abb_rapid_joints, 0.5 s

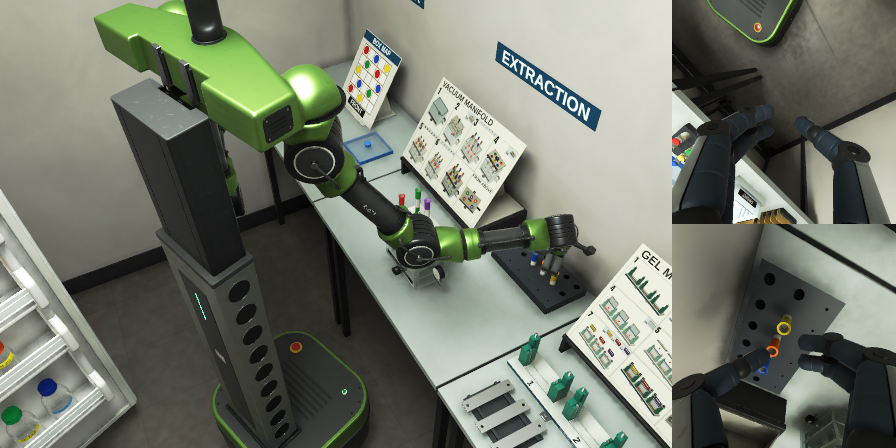R joints 40 29 66 39 -67 121, 601 -559 917, 11 3 -99, -97 -21 -12, 27, tips 0 -23 130, 12 22 130, -12 21 131. L joints 58 -16 128 -28 -95 -125, 203 481 946, 7 -12 -99, -50 86 -14, 22, tips 0 20 146, 12 -19 146, -12 -18 146. Torso joints 713. Base. Camera -482 -950 2148, 45 54 -71, 72 -69 -7
T_ROB_R: MoveAbsJ [40.3,28.5,65.8,39.2,-67.2,120.8], vmax, fine, tool0;
T_ROB_R: g_MoveTo 27.1;
T_ROB_R: Set_thumb [0.0,-22.8,129.8];
T_ROB_R: Set_index [11.5,21.8,130.3];
T_ROB_R: Set_middle [-11.5,21.1,130.9];
T_ROB_L: MoveAbsJ [58.3,-15.6,127.7,-28.0,-94.9,-124.8], vmax, fine, tool0;
T_ROB_L: g_MoveTo 22.2;
T_ROB_L: Set_thumb [0.0,20.4,145.8];
T_ROB_L: Set_index [11.5,-19.2,146.2];
T_ROB_L: Set_middle [-11.5,-18.5,146.4];
Set_torso [712.9];
Set_base [0.0,0.0,0.0];

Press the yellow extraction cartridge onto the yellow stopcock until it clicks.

T_ROB_R: MoveAbsJ [40.4,29.8,61.5,39.3,-63.5,119.8], vmax, fine, tool0;
T_ROB_R: g_MoveTo 27.6;
T_ROB_R: Set_thumb [0.0,-23.1,130.0];
T_ROB_R: Set_index [11.5,21.9,130.3];
T_ROB_R: Set_middle [-11.5,20.6,130.8];
T_ROB_L: MoveAbsJ [58.2,-15.7,127.7,-28.0,-94.9,-124.8], vmax, fine, tool0;
T_ROB_L: g_MoveTo 22.3;
T_ROB_L: Set_index [11.5,-19.3,146.1];
T_ROB_L: Set_middle [-11.5,-18.9,146.0];
